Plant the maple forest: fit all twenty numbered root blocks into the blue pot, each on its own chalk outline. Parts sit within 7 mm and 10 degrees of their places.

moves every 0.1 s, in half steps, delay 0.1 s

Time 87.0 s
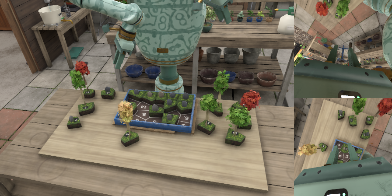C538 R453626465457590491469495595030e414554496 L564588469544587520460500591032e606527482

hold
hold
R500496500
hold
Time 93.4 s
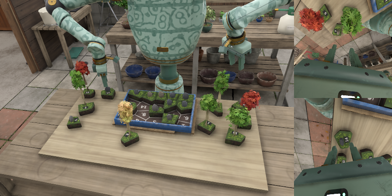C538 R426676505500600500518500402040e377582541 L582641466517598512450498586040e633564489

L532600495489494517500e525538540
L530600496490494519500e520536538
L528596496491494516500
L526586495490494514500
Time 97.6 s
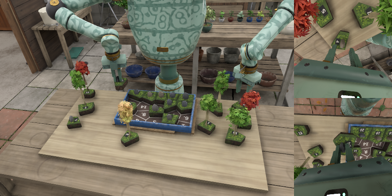C538 R447662490500600500600500510016e386579520 L593675464499600501444498583040e639578499

R555496464500422500500
R555498464500424500500
R555500464500424500500
R555502464497422499500
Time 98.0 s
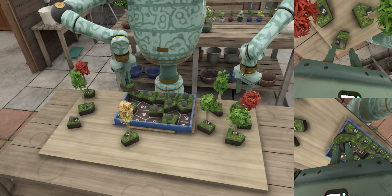C538 R459662482499600500579500561016e396580508 L593675464499600501444498583040e639578499

R553504464497424499500
R550504468498430501500
R545504471500440500500
R538502476500458500500
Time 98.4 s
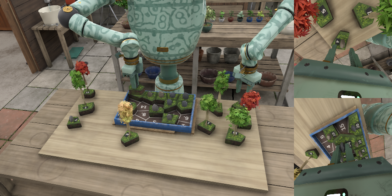C538 R470663475499600500538501593016e405583500 L593675464499600501444498583040e639578499

R529502481497478499500
R518500490497492499500
R505500496500498500500
hold
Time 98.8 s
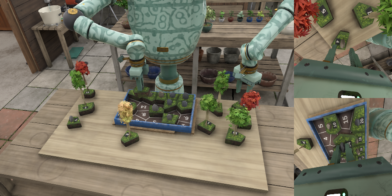C538 R475663472500600499523501597016e411584496 L593675464499600501444498583040e639578499

hold
R502512499 L500512500500498500500
R502528499501502502500 L502526499497496499500
R502540499 L502534499
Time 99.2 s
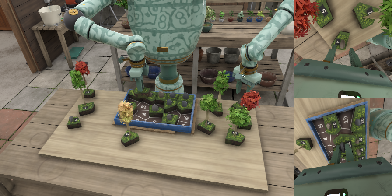C538 R475665471500600500523500597015e412585496 L593677464499600501443499582040e639578499

R501542497 L500536500499498498500
R502542499 L498534501500498500500
R500542500500500500500 L499528503
R500538500 L501520502
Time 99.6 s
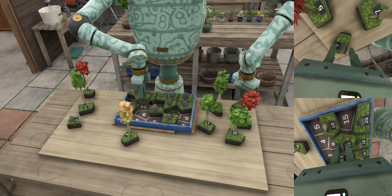C538 R475675471499600500524500597015e414591496 L593684464499600500442499581040e637581495

R501536502 L500512500
R501530502
R498524501
R500514500
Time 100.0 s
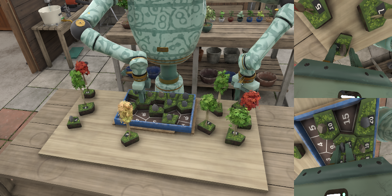C538 R475682471499600500524500597015e416596497 L593687464499600500442500581040e636582494

R500510500
L501500502
hold
hold
R501502502500500500517 L500500500500500500460
